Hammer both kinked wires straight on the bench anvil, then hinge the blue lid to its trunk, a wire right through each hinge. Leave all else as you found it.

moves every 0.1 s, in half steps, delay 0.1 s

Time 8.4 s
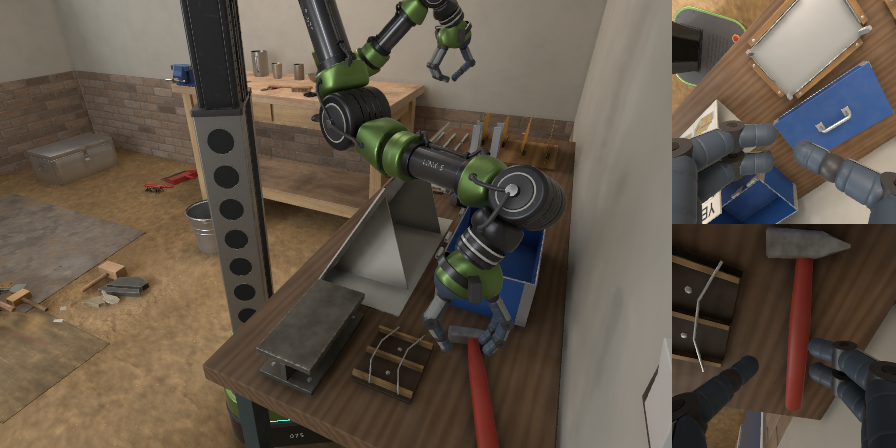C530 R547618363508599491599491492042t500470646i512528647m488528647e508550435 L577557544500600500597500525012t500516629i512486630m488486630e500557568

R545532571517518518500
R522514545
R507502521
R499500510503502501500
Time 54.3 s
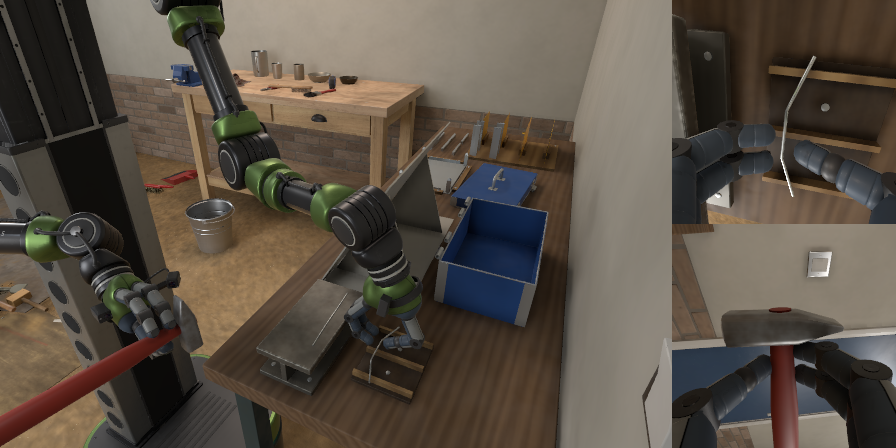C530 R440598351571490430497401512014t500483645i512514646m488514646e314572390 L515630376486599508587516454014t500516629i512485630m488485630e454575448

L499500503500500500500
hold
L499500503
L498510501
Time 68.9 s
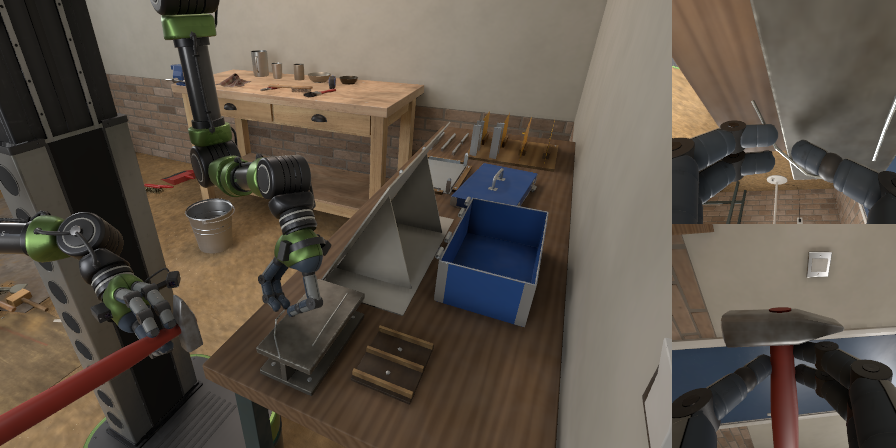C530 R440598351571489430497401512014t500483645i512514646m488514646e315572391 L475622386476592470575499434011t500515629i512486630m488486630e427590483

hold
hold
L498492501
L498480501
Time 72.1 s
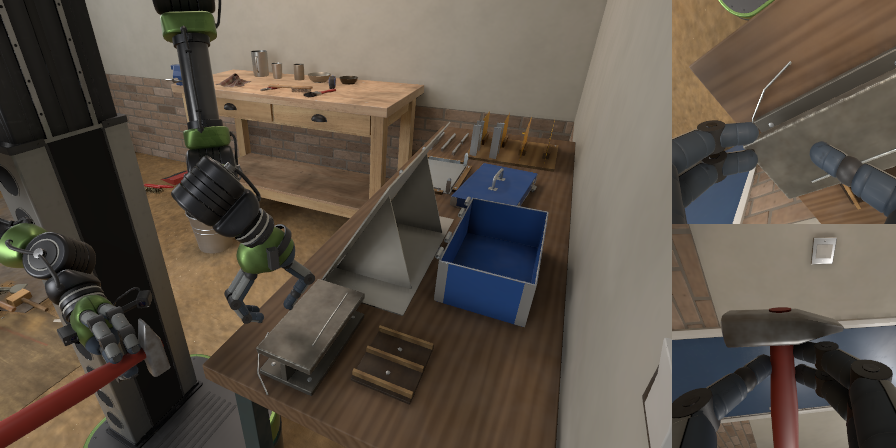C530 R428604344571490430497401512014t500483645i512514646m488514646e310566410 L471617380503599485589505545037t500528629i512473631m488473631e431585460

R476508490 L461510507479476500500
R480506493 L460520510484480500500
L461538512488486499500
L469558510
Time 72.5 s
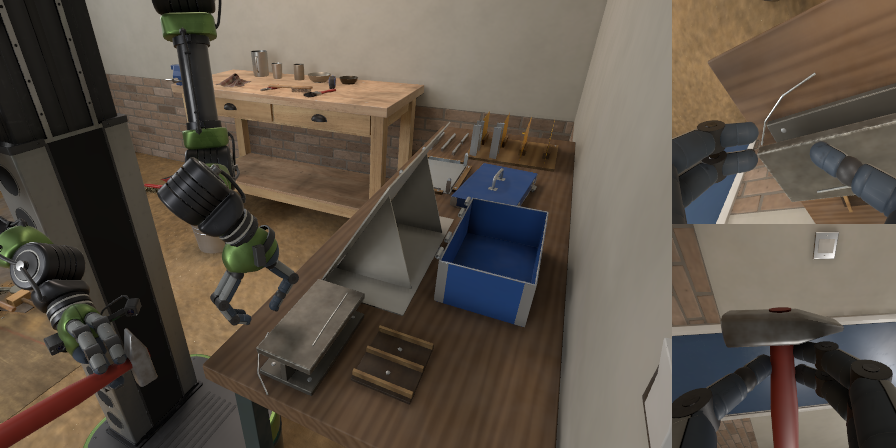C530 R425605342571490430497401512014t500483645i512514646m488514646e313564422 L465619381506597476583509555037t500528629i512473631m488473631e429587465

L485574506
L496568502
R500498500 L500546500
hold
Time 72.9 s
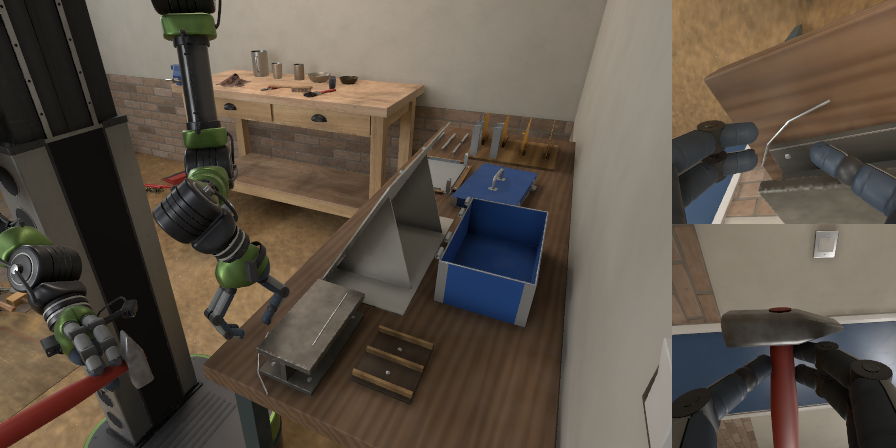C530 R424606342571489430497401512014t500483645i512514646m488514646e314564425 L461628382507596474581510558037t500528629i512473631m488473631e427588469

hold
hold
hold
L502516499
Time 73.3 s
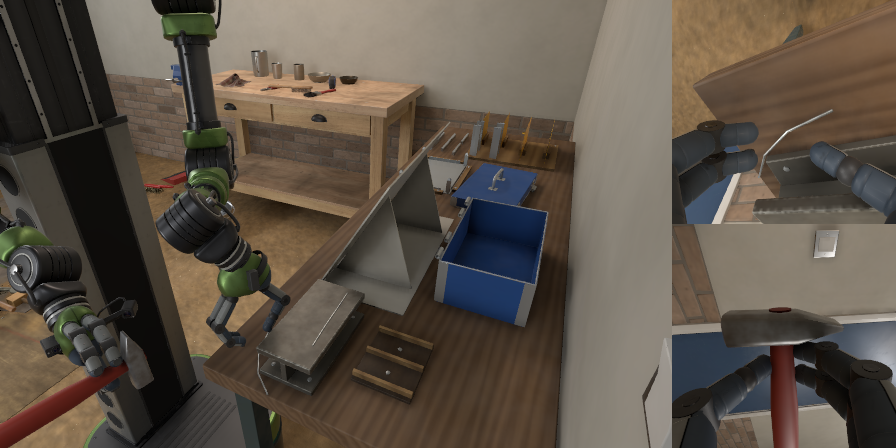C530 R424606342571489430497401512014t500483645i512514646m488514646e314564425 L461631381507596473581510558037t500528629i512473631m488473631e427588470

L504532498
L504542498499500498500
L502538499
L501526502
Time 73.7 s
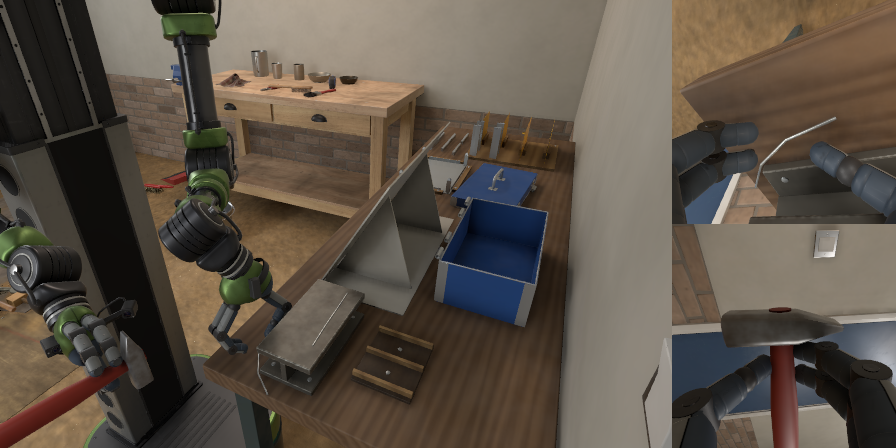C530 R424606342571490430497401512014t500483645i512514646m488514646e314564425 L462636381507596473581510558037t500528629i512473631m488473631e427588470

L498514501
L487508500
L473506496t500501502
L460506494
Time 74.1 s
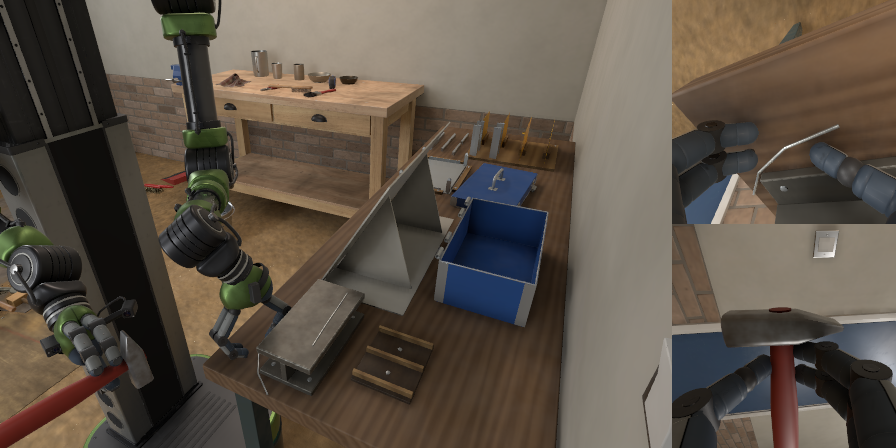C530 R424606342571489430497401512014t500483645i512514646m488514646e314564425 L461637381508596473581509558037t500528628i512473631m488473631e427588470

L454506491
L451508485
L452508483
L465508485t500500502
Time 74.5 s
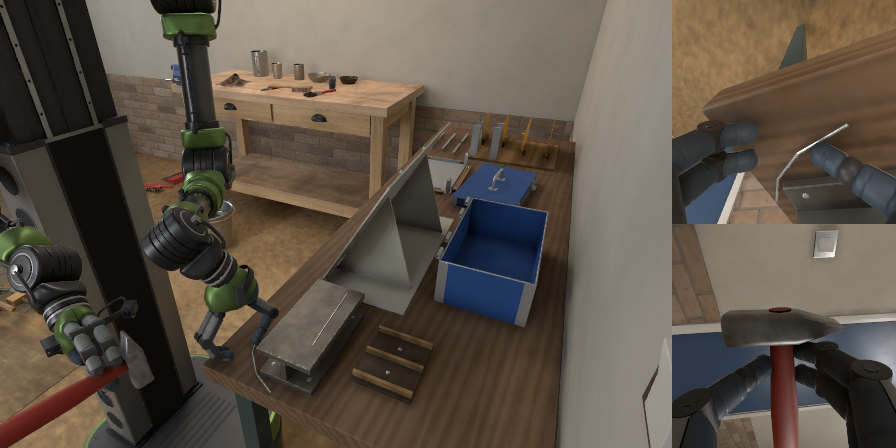C530 R424606342571489430497401512014t500483645i512514646m488514646e314564425 L455637379509596473581509558038t500528629i512473631m488473631e426588469

L477506492
L489494497
L495482498499502503500
L501478502504506503500
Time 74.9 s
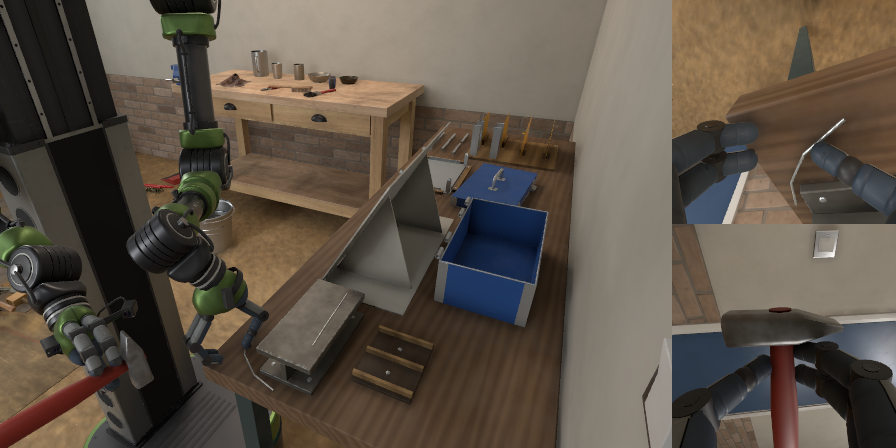C530 R424606342571489430497401512014t500483645i512514646m488514646e314564425 L452637377508596474581509558038t500529630i512473631m488473631e425588468

L505480504508514502500
L509486509513518502500t500500499
L508494511517522502500
L510496510517522502500
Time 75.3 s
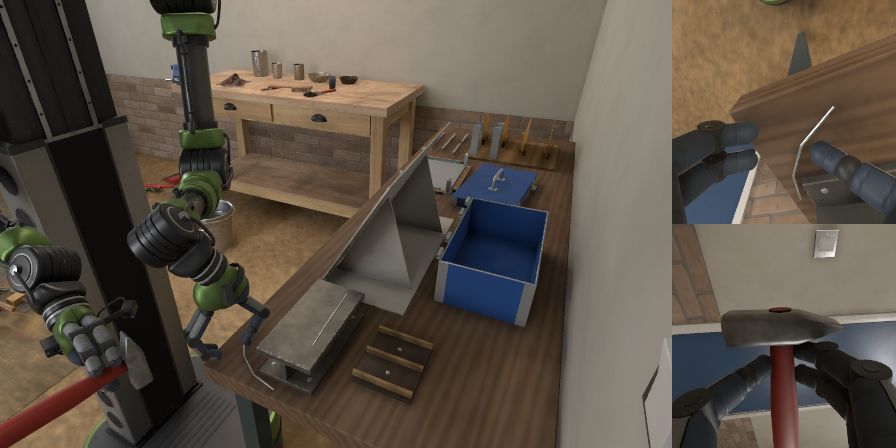C530 R424606342571489430497401512014t500483645i512514646m488514646e314564425 L452634378505597477585508552038t500528630i512473631m488473631e426588467

L510496510519522501500
L509496509519522501500
L509494509519524501500
L507496510517524502500
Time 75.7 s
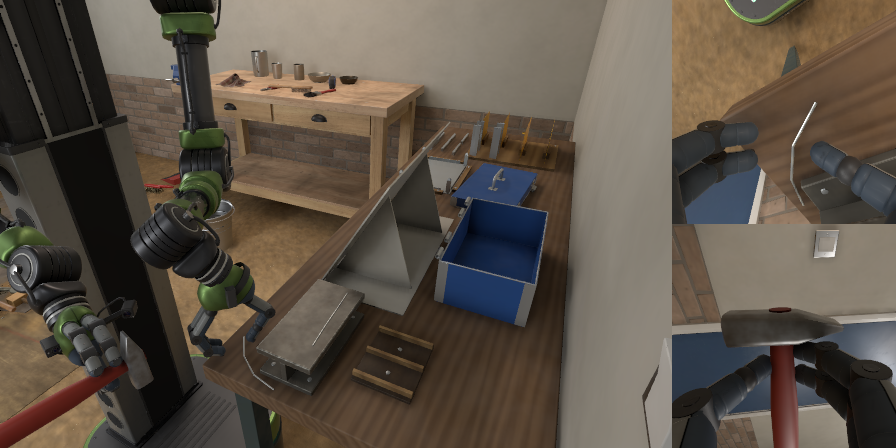C530 R424606342571490430497401512014t500483645i512514646m488514646e314564425 L454634379502599487590504543038t500528630i512473631m488473631e426587465

L508496511516524500500
L508498511516522500500
L508496511516522500500
L506496508512516501500
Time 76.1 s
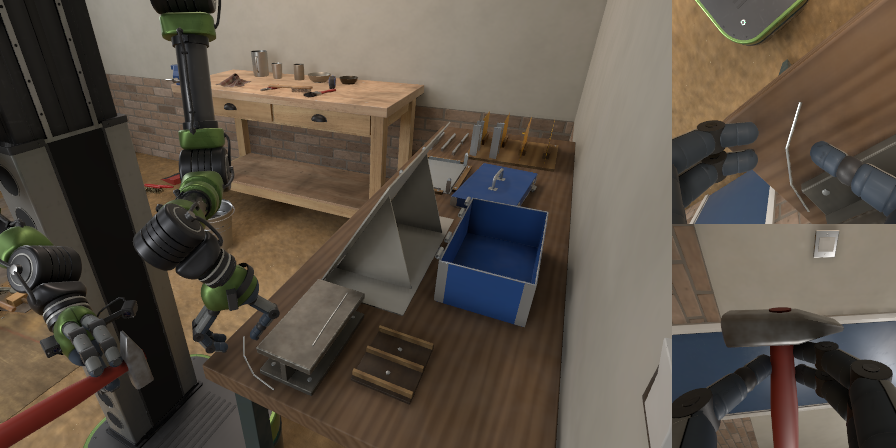C530 R424606342571490430497401512014t500483645i512514646m488514646e314564425 L455633381500600496595501531038t500528630i512473631m488473631e427587463

hold
L501498502
hold
hold
hold
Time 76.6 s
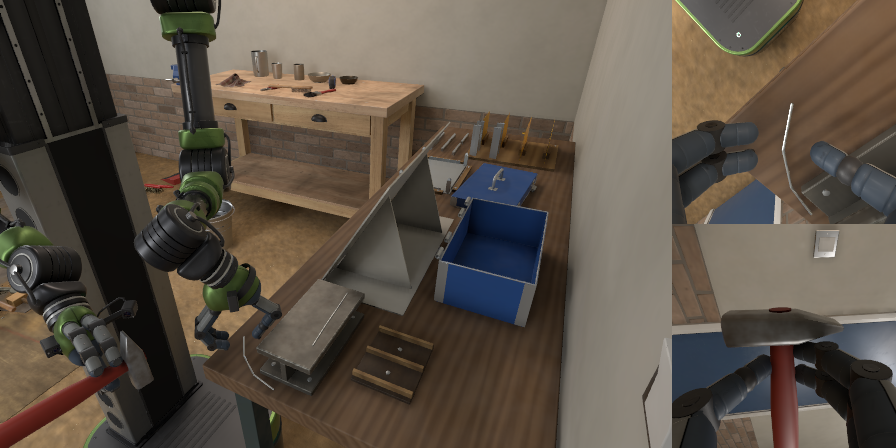C530 R424606342571490430497401512014t500483645i512514646m488514646e314564425 L456633382500600500597500526038t500528630i512473631m488473631e427586462

hold
L499502503500504500500t500491500i500509500m500508500
L500506504500508500500t500488500i500512500m500512500
L501508506500510500500t500495500i500503500m500503500
L503508505500510500500t500496498i500504499m500504499
L502506504500508500500t500496500i500504500m500503500
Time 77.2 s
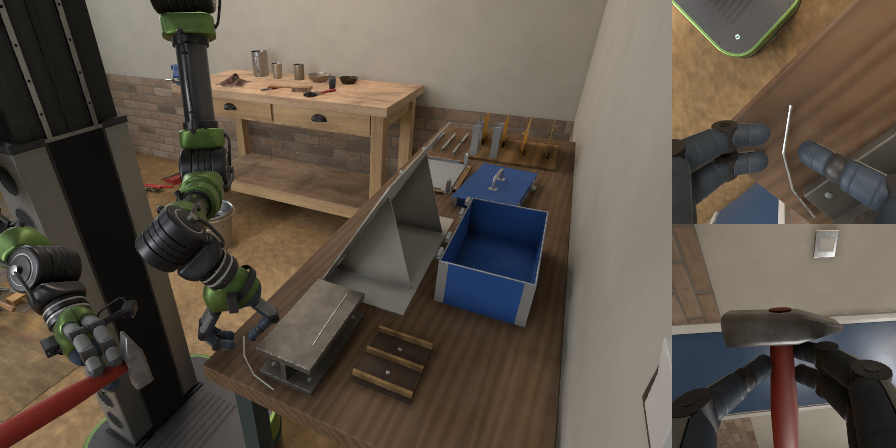C530 R424606342571490430497401512014t500483645i512514646m488514646e314564425 L456634382500600500598500522022t500520630i512481631m488481631e427587463

Lt500495498i500504499m500504499
Lt500491495i500507497m500506497
Lt500499500i500502500m500502500
Lt500498500i500502500m500502500
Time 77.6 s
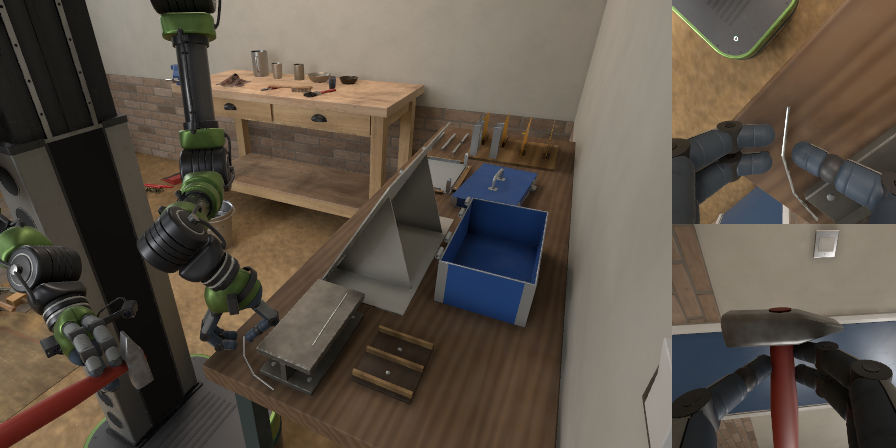C530 R424606342571490430497401512014t500483645i512514646m488514646e314564425 L456635382500600500598500519010t500513626i512486629m488485629e427587464

Lt500503503i500499502m500500502
Lm500500501
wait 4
L501500502
hold
hold
L501508502
L499516503
L499526503
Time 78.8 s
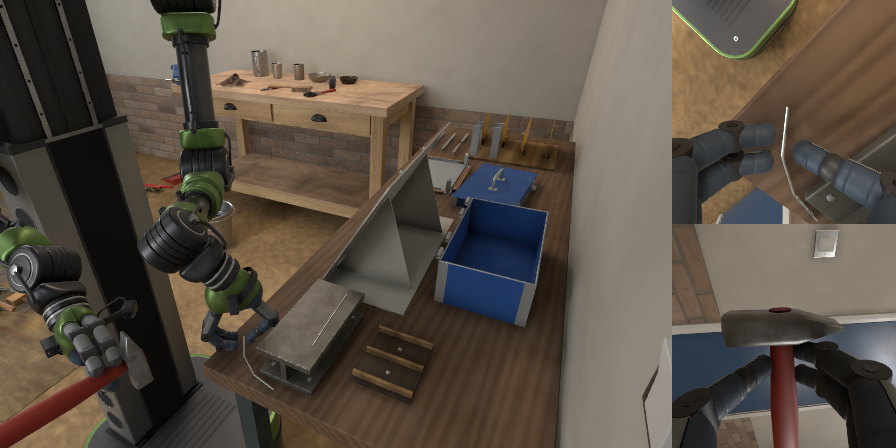C530 R424606342571490430497401512014t500483645i512514646m488514646e314564425 L456635382500600500598500519012t500515629i512486631m488486630e427587464

L499528503
L499522503
hold
hold
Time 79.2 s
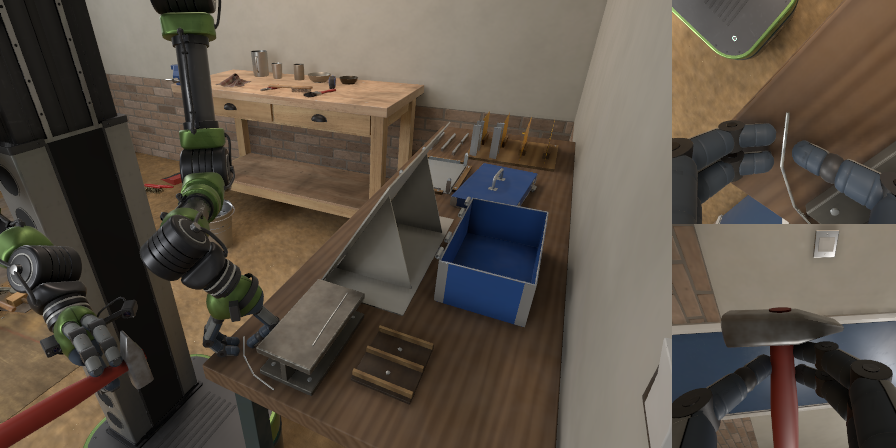C530 R424606342571489430497401512014t500483645i512514646m488514646e314564425 L456638382500600500598500519012t500515628i512486631m488486630e427587464

Lt500501502
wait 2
Lt500497502i500505500m500505500
hold
Li500505500
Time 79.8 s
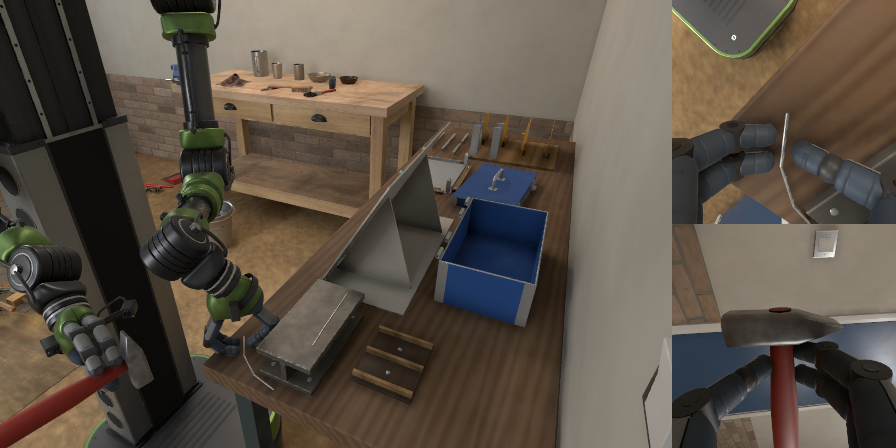C530 R424606342571489430497401512014t500483645i512514646m488514646e314564425 L456638382501600500598500520008t500513628i512488630m488488630e427587464

Lt500497501i500505500m500505500
Lt500497501i500505500m500505500
hold
Lt500497502i500503501m500503501
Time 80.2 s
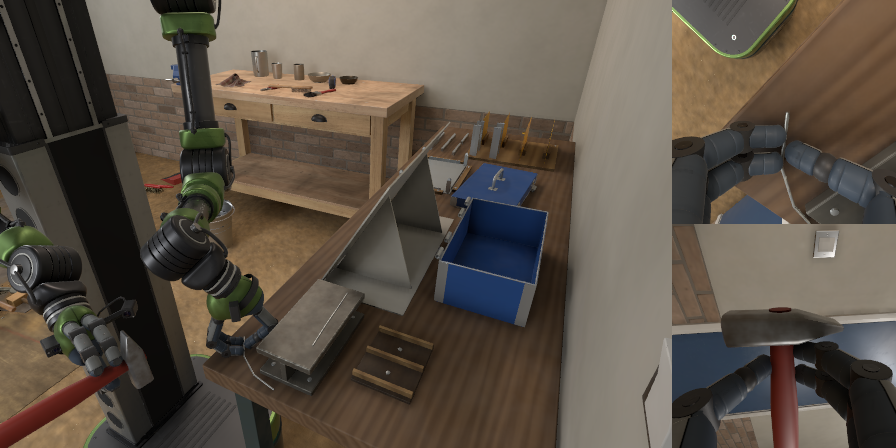C530 R424606342571489430497401512014t500483645i512514646m488514646e314564425 L456638382500600500598500519000t500509628i512494630m488493630e427587464

hold
Ri500476488m500477488 Lt500497502
Lt500499500i500502499m500502499
Lt500499499
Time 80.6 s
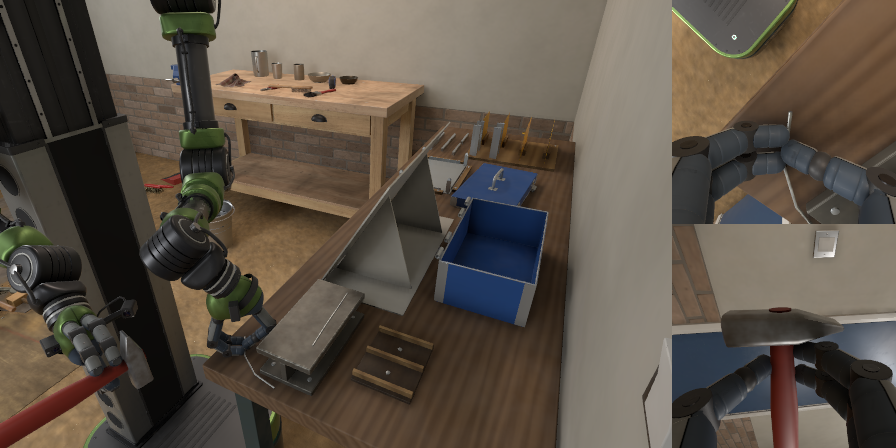C530 R424606342571489430497401512014t500483645i512514646m488514646e314564425 L456638382500600500598500519000t500506628i512495631m488495631e427587464

Lt500497498i500504498m500505498
Li500505498
hold
Lt500496498m500505498
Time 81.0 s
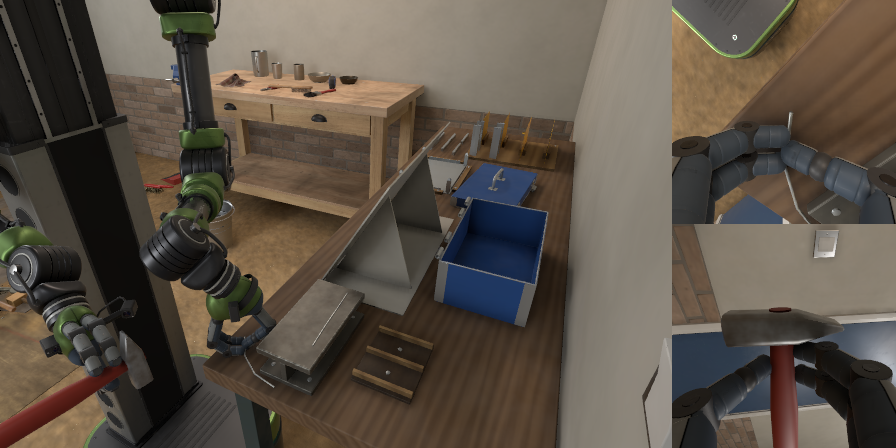C530 R424606342571489430497401512014t500483645i512514646m488514646e314564425 L456638382500600500598500519000t500507628i512496630m488496630e427587464

hold
Lt500494497i500506497m500506497
L500504504
L500496504
L500484504t500493496i500507496m500507496
L497468504
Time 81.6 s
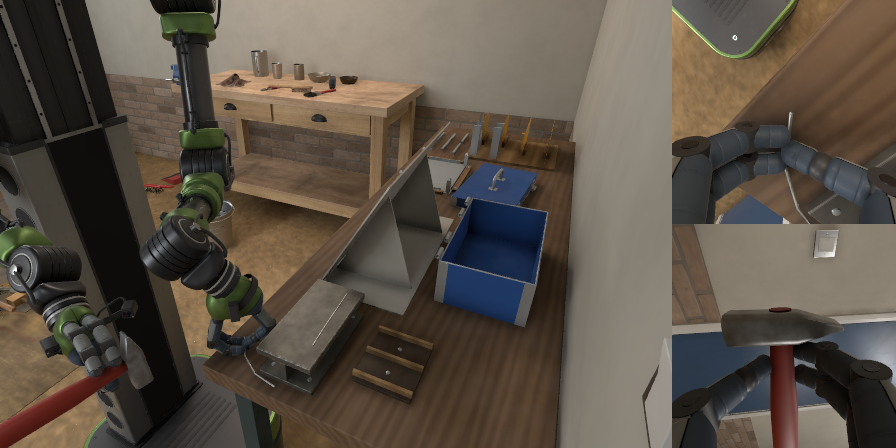C530 R424606342571489430497401512014t500483645i512514646m488514646e314564425 L456638382500600500598500519000t500507628i512496631m488496631e427587464

L495446503500506500500t500492495i500508495m500507495
L492426502500514500500
L495412503500526500500
L499406503500538500500t500491494i500509495m500509495
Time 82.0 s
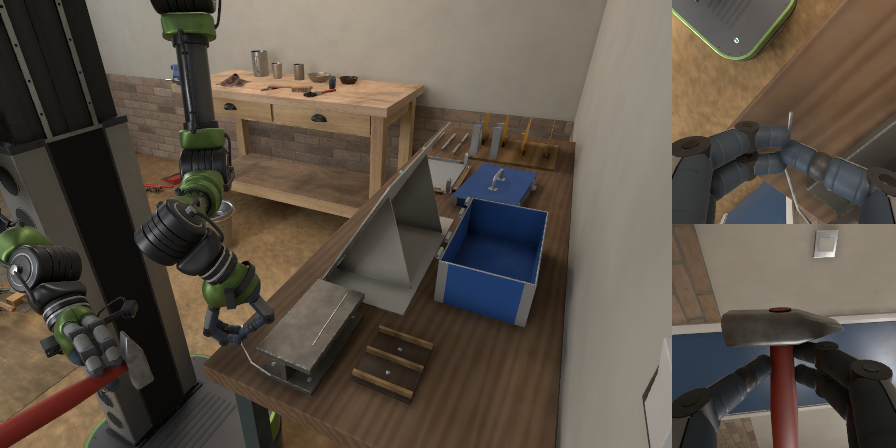C530 R424606342571489430497401512014t500483645i512514646m488514646e314564425 L455630382500600500599500516000t500507628i512496631m488496631e427587464

L518414499500546500500
L539434493500550500500t500490493i500510494m500509494
L560456488502552499500
L571476484502552499500t500489492i500510493m500510493
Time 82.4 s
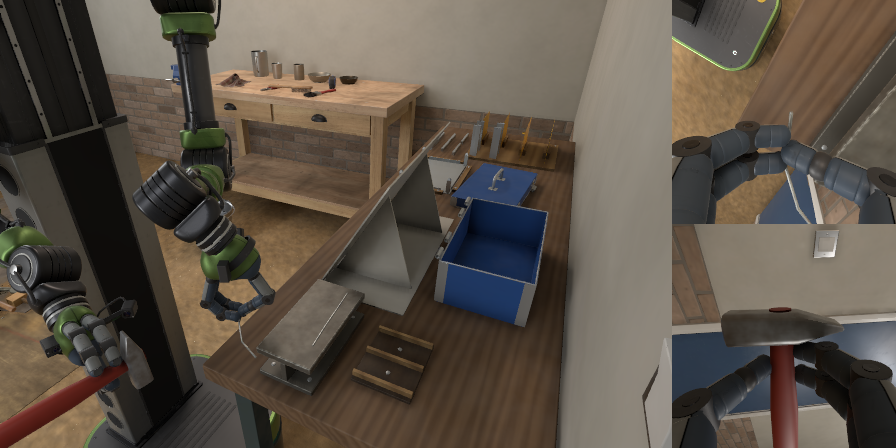C530 R424606342571489430497401512014t500483645i512514646m488514646e314564425 L458618382500600500600500492000t500507628i512496631m488496631e427587464

L575490483502552499500
L575500483500552500500
L573508484499552498500
L571518484499550498500
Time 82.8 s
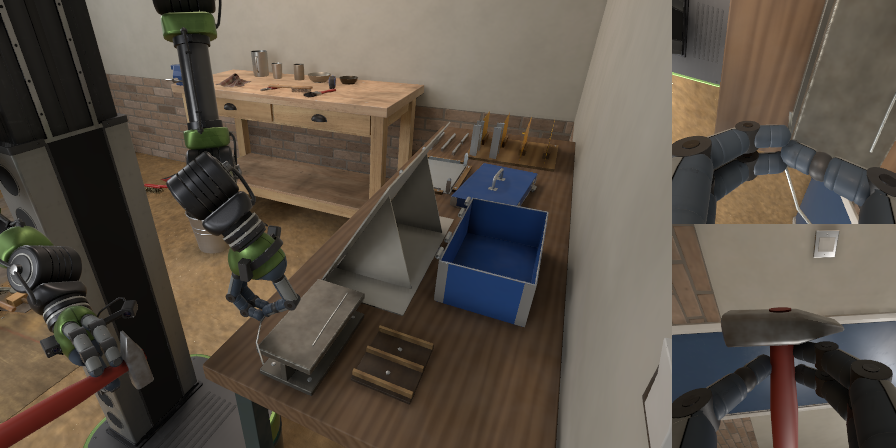C530 R424606342571490430497401512014t500483645i512514646m488514646e314564425 L469616379500600502594501465000t500507628i512496631m488496631e430586463

L557520488499540498500
L537514494499526498500
hold
L505502502
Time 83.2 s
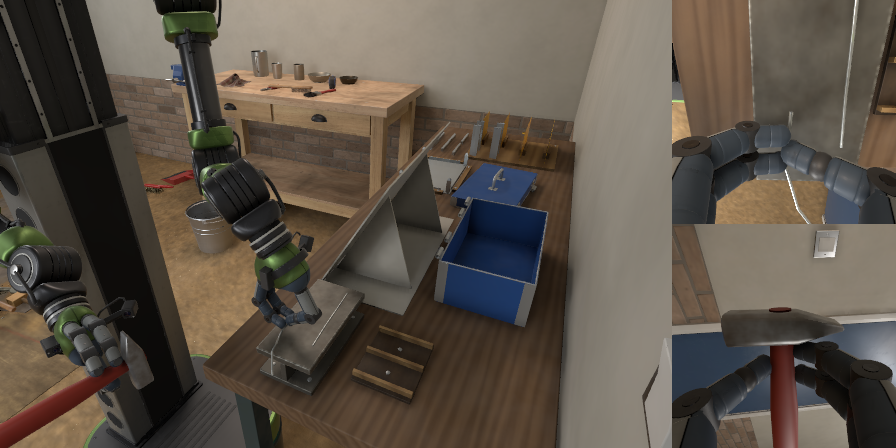C530 R424606342571490430497401512014t500483645i512514646m488514646e314564425 L478619377501600502584500446000t500507628i512496631m488496631e433586463

L501500502
hold
hold
L498512501502500499500t500492495i500508495m500508495
L497522499502502499500t500494497i500506496m500506496
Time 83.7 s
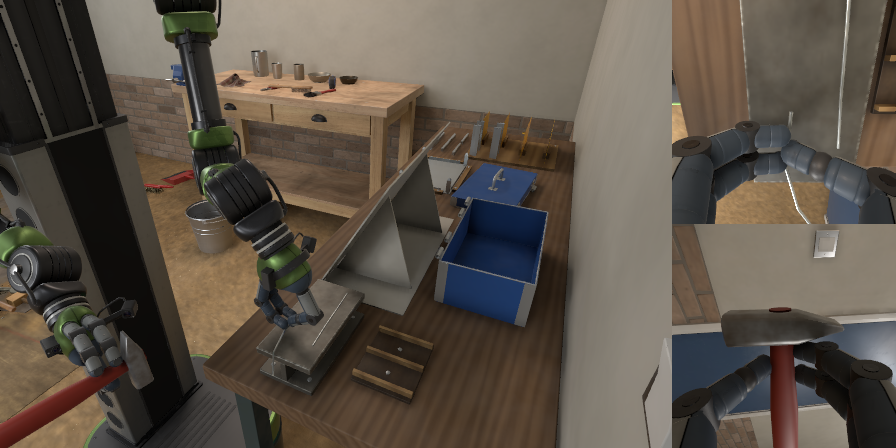C530 R424606342571490430497401512014t500483645i512514646m488514646e314564425 L478619377501600502584500445000t500507628i512496631m488496631e433586463

L496526500t500495497i500505496m500505496
L496522502t500496498i500504497m500504497
L498512501502500499500t500497498
Lt500498499m500503497
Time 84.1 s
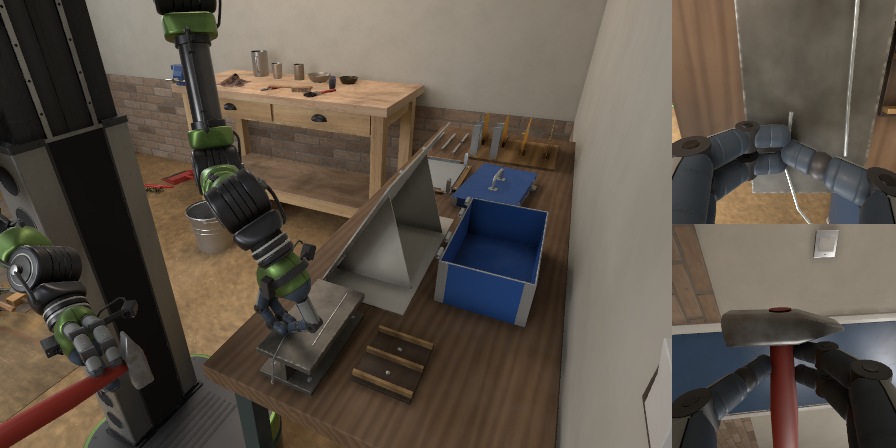C530 R424606342571490430497401512014t500483645i512514646m488514646e314564425 L478623376501600503583500445000t500507628i512496631m488496631e433586463

Li500503498m500503498
Lt500498500
hold
Lt500499500m500502499
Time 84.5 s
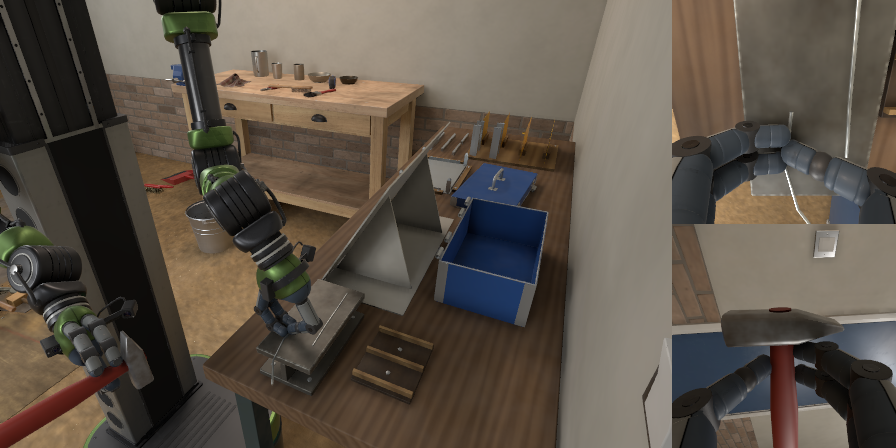C530 R424606342571490430497401512014t500483645i512514646m488514646e314564425 L478623376502600503583500445000t500507628i512496631m488496631e433586463

Li500502498
Li500501500m500501500
Lt500501500i500499500m500499500
Lt500502500i500498500m500498500
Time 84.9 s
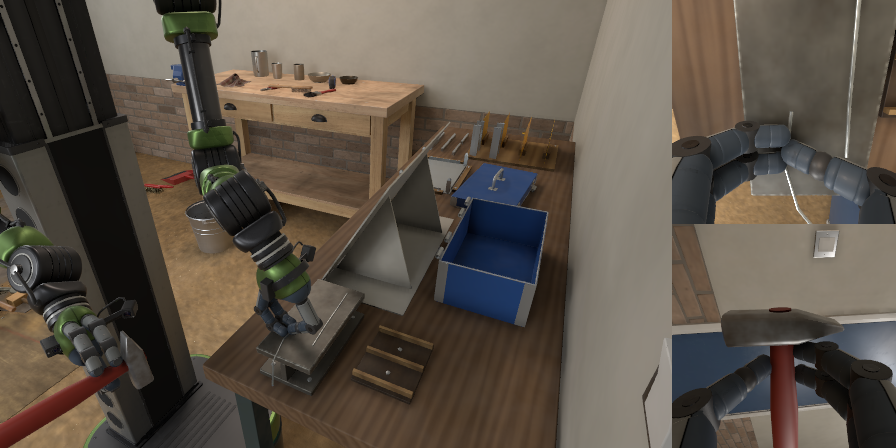C530 R424606342571490430497401512014t500483645i512514646m488514646e314564425 L478623376502600503583500445000t500507628i512496631m488496631e433586463

Lt500504500i500496500m500496500
Lt500505500i500495500m500494500
Lt500510501i500491500m500489500
L499500503t500510502m500489501
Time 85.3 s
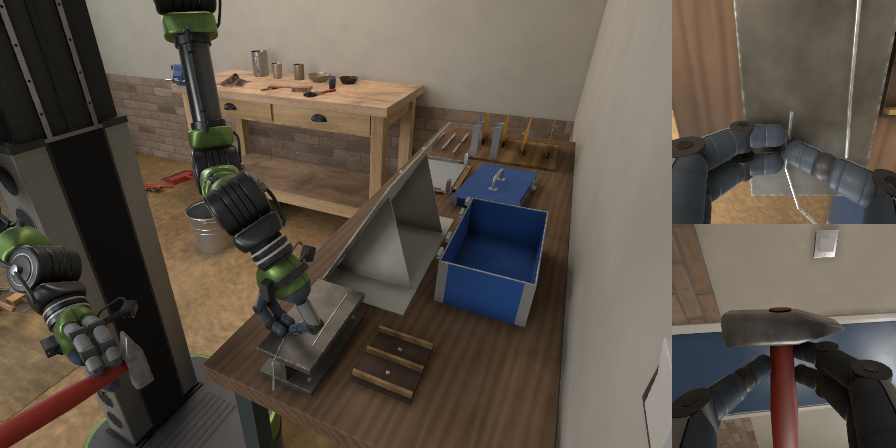C530 R424606342571490430497401512014t500483645i512514646m488514646e314564425 L478623376502600503583500445001t500511628i512492631m488492630e433586463

Lt500509502m500493501
Lt500507502i500498500m500499500
Lt500502502
L503502501t500499500i500501499
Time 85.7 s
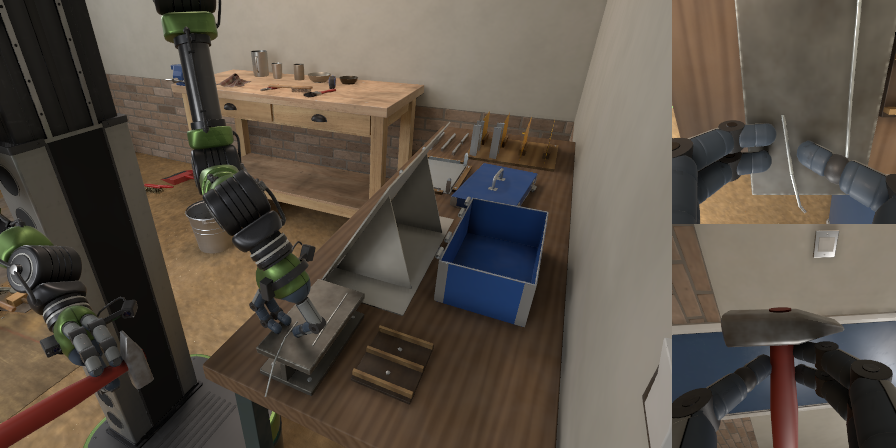C530 R424606342571489430497401512014t500483645i512514646m488514646e314564425 L478623376502600503583500445016t500519629i512486631m488484631e433586463

L504500500t500497499i500502499m500502499
L504490500
L503476501499500503500
L502472499495494507500t500499500
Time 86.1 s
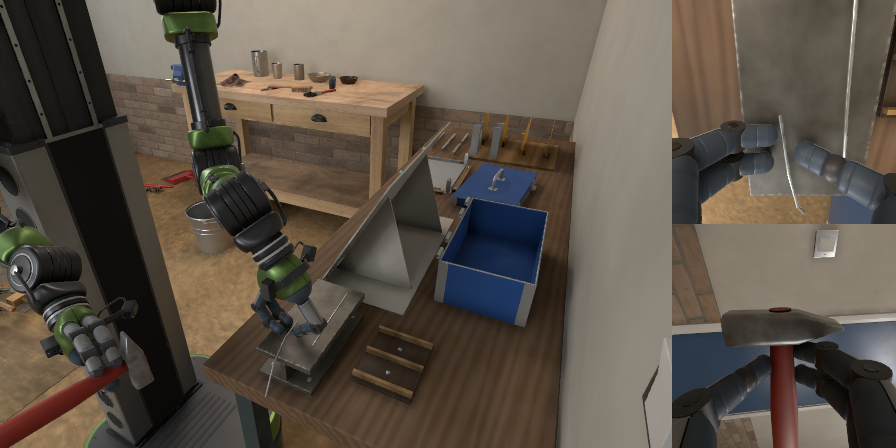C530 R424606342571490430497401512014t500483645i512514646m488514646e314564425 L479622376501600503583501445012t500516628i512487630m488486630e433586463

L502478499491488512500t500499500
L502486499485484515500t500501501i500499500
L502490499484482517500t500500502i500498501m500499501
L502490499483482518500
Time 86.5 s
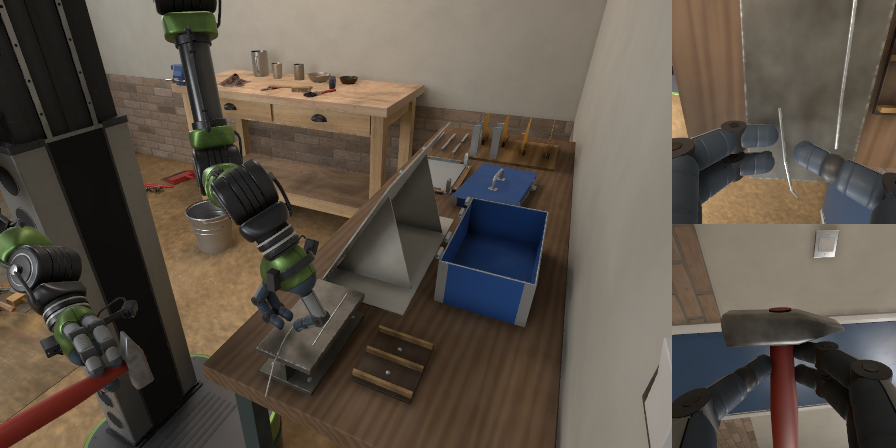C530 R424606342571490430497401512014t500483645i512514646m488514646e314564425 L479619375495600497587503450012t500516629i512487630m488486630e434586463

L502492499484482517500
L500494500489486513500
L500496500
hold
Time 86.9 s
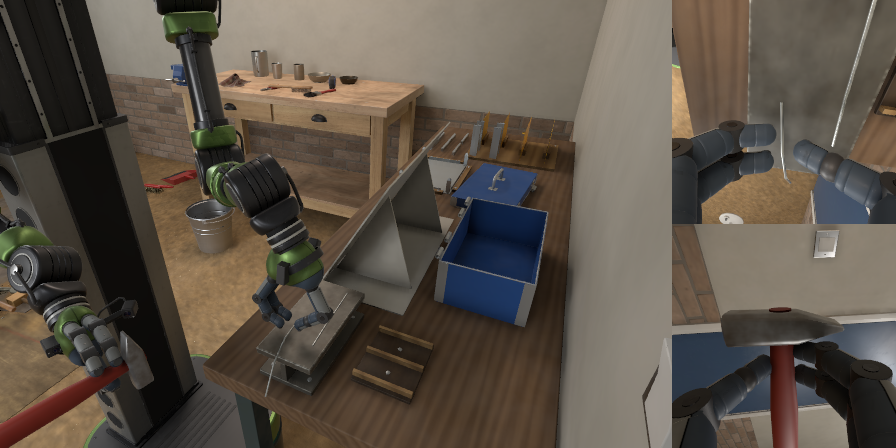C530 R424606342571490430497401512014t500483645i512514646m488514646e314564425 L479619375488599490590507457013t500516630i512486631m488485631e435586463

L500498500498498501500
hold
L499498503
L499500503
L494510501499492498500
L491518500499486498500
